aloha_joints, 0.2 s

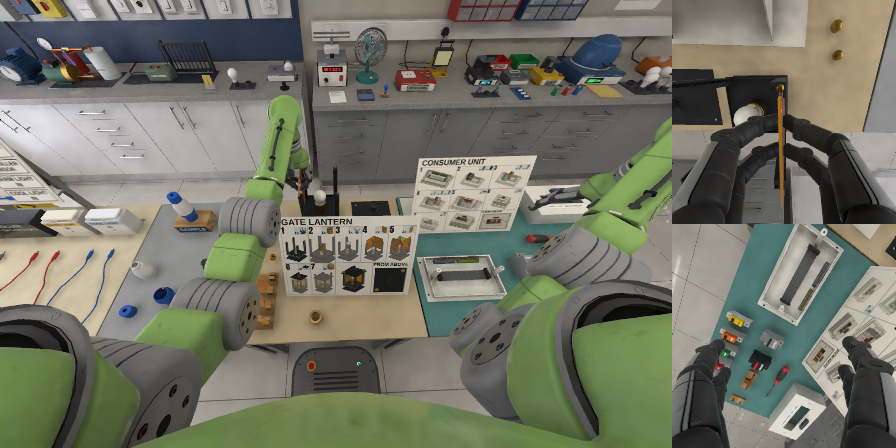R joints 52 26 82 7 64 -152 -19, 401 -605 316, 0 0 -100, 86 51 0, 126, tips 18 -74 147, 18 74 147, -18 74 147, -18 -74 147. L joints -9 42 37 27 52 -135 -32, 661 101 217, -1 -2 -100, 3 100 -2, 0, tips 18 4 145, 18 -10 144, -18 -9 144, -18 5 142. Torso joints 836. Base. Head -2 56. Camera 106 -5 791, 55 -2 -83, -4 -100 0
[-0.155, 0.734, 0.643, 0.475, 0.903, -2.363, -0.553, 0.00, 0.018, 0.004, 0.145, 0.018, -0.010, 0.144, -0.018, -0.009, 0.144, -0.018, 0.005, 0.142, 0.909, 0.451, 1.429, 0.114, 1.111, -2.651, -0.339, 1.00, 0.018, -0.074, 0.147, 0.018, 0.074, 0.147, -0.018, 0.074, 0.147, -0.018, -0.074, 0.147, 0.836, 0.000, 0.000, 0.000, -0.042, 0.980]

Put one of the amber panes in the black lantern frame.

[-0.156, 0.709, 0.603, 0.512, 0.859, -2.300, -0.597, 0.00, 0.018, -0.010, 0.138, 0.018, 0.005, 0.137, -0.018, 0.004, 0.138, -0.018, -0.008, 0.136, 0.909, 0.450, 1.432, 0.114, 1.111, -2.651, -0.339, 1.00, 0.018, -0.074, 0.147, 0.018, 0.074, 0.147, -0.018, 0.074, 0.147, -0.018, -0.074, 0.147, 0.837, 0.000, 0.000, 0.000, -0.042, 0.979]
